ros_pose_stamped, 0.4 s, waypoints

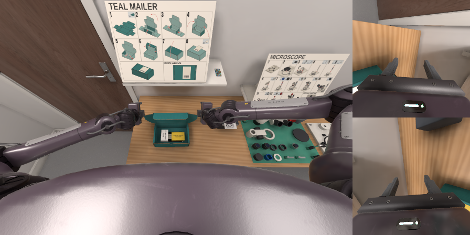R 511 -155 171, 70 1 -71, -71 0 -70, 70. L 508 212 172, 71 0 -71, 71 1 71, 70. Base. Head 0 60. Camera 121 0 755, 50 0 -87, 0 -100 0
right_pose: {position: {x: 0.5112, y: -0.1550, z: 0.1707}, orientation: {x: -0.656, y: 0.651, z: -0.268, w: 0.272}}
right_gripper: {position: 0.0702}
left_pose: {position: {x: 0.5077, y: 0.2120, z: 0.1718}, orientation: {x: 0.650, y: 0.657, z: 0.271, w: 0.270}}
left_gripper: {position: 0.0701}
base: {forward: 0.0000, left: 0.0000, turn_left: 0.000}
head: {pan: -0.002, tilt: 1.046}

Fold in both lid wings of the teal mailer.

right_pose: {position: {x: 0.5122, y: -0.1542, z: 0.1702}, orientation: {x: -0.656, y: 0.651, z: -0.267, w: 0.271}}
left_pose: {position: {x: 0.5098, y: 0.2133, z: 0.1705}, orientation: {x: 0.650, y: 0.657, z: 0.271, w: 0.270}}
base: {forward: 0.0001, left: 0.0001, turn_left: 0.000}
head: {pan: -0.003, tilt: 1.046}
